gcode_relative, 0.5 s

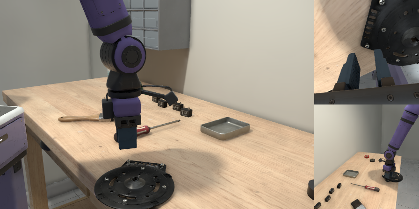R 693 97 65, 2 0 -100, 35 -94 0, 28. Camera 836 -494 331, -12 95 -29, 99 13 1

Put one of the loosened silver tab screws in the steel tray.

G91 G1 X0.9 Y0.7 Z-18.2 A0.1 B0.1 C0.0 S23.5
